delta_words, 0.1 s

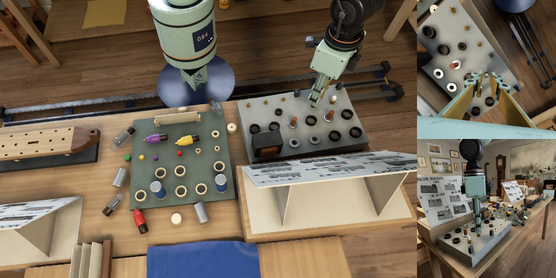R 298 767 555, 0 100 0, 61 0 79, 24. Base. Camera 880, -7 88 47, 100 8 0

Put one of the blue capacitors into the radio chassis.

R left 3 up 31 near 1 open 24
